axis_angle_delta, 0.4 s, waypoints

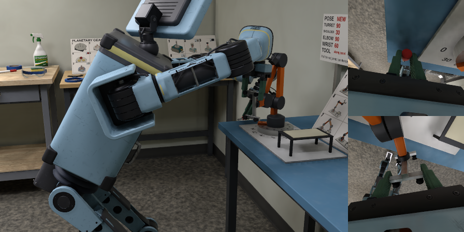R 507 47 178, -9 -7 -99, 64 -77 -1, 64. L 551 310 28, -47 -8 -88, 15 -99 0, 20. Base. Camera 152 -1373 500, 4 96 -27, 100 -5 -1

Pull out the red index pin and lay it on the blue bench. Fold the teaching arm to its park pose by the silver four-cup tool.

right position: 0.3 0.4 0.0; rotation: 0.89 -0.09 -0.45 1.7; gripper: 5.4
left position: 0.0 0.2 -1.6; rotation: 0.33 0.83 0.45 0.2; gripper: 0.0
base: 0.0 0.0 0.0
